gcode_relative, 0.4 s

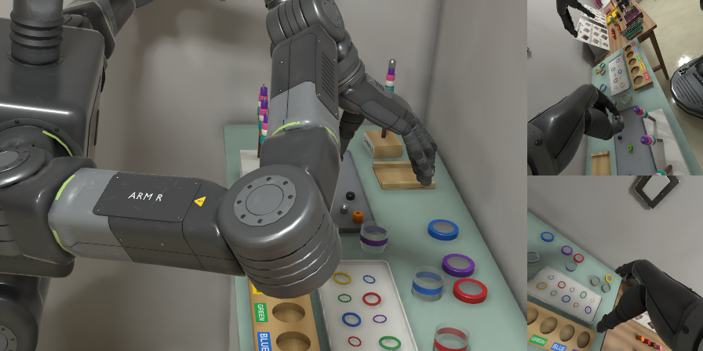R 471 -98 1055, 0 0 -100, 100 0 0, 96, tips 15 -12 123, 21 106 124, 4 106 125, -13 107 122, -28 104 102. L 402 303 974, 4 1 -100, -24 97 0, 4, tips 15 -32 125, 16 -58 125, 6 -44 71, -10 -41 63, -22 -40 57. Base. Camera 235 -1071 1584, 8 87 -48, 100 -7 4

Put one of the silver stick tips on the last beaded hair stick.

T2 G91 G1 X-21.0 Y-9.6 Z7.6 A0.2 B0.0 C0.3 S0.0
